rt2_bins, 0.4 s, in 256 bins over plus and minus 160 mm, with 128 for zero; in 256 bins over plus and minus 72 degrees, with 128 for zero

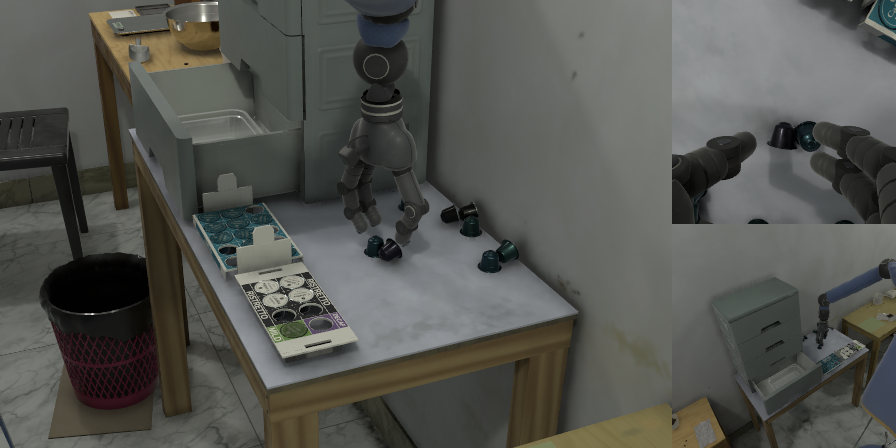R 802 -255 52, 5 1 -100, -32 95 -1, 50, tips 0 -37 177, 15 35 178, -15 36 178. Base. Camera 224 -1342 695, 37 81 -46, 91 -42 0

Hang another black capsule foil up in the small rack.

0 197 163 126 130 126 104 171 128 128 128 128 128 128 128 128 128 128 128 128
